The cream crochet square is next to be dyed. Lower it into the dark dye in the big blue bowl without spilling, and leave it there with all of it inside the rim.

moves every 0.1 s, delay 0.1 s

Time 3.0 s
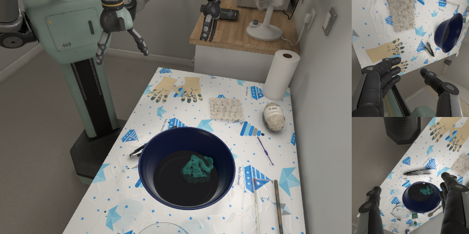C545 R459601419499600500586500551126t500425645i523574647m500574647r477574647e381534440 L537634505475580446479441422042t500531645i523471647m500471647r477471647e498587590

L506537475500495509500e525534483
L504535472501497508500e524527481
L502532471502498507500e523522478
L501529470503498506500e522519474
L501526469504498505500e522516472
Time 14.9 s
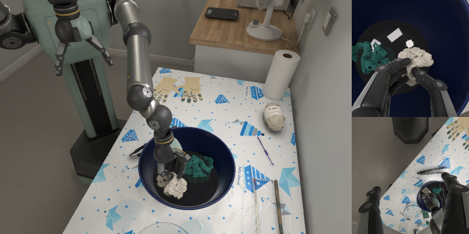C545 R432601404500600500586500551126t500425645i523574647m500574647r477574647e357530428 L501680357518597481427500431007t500511645i523492646m500486648r477491646e469599444

L512513514
L511509514
L507503509
hold
hold
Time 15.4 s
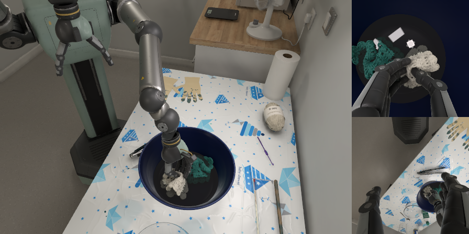C545 R432601404500600500586500550126t500425645i523574647m500574647r477574647e357530428 L506686361518597481427500431007t500511645i523492646m500486648r477491646e477598447

hold
hold
hold
L500500503
R499499502 L500500504
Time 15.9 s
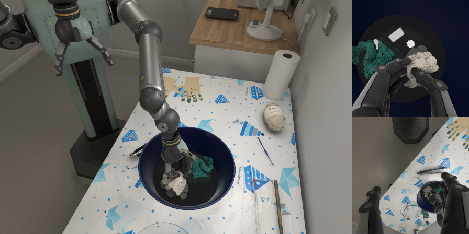C545 R432601404500600500586500550126t500425645i523574647m500574647r477574647e357530428 L506686361518597481427500431007t500511645i523492646m500486648r477491646e477598447

hold
hold
hold
Lr500499500
L499500502t500504500i500494501m500498500r500494501
